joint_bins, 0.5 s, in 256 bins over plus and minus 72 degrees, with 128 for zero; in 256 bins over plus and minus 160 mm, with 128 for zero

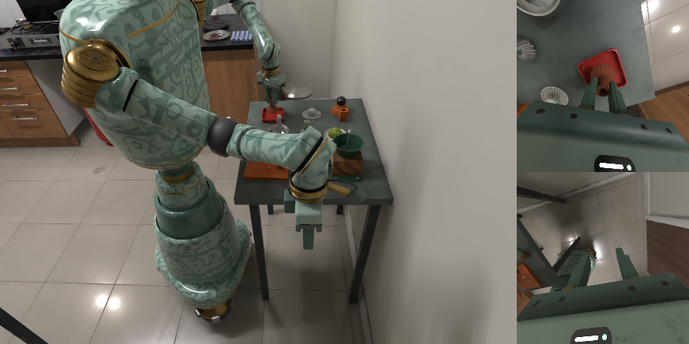R joints 59 -14 40 80 73 152 -113, 541 -342 992, 2 -1 -100, 18 -98 2, 46. L joints 75 87 -114 124 78 -65 -50, 263 405 848, 0 0 -100, -91 41 0, 21. Torso joints 377. Base. Camera 599 -757 1546, -26 70 -67, 96 28 -8

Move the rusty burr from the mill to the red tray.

128 128 128 128 128 128 128 107 125 126 127 123 125 133 125 0 128 128 128 128
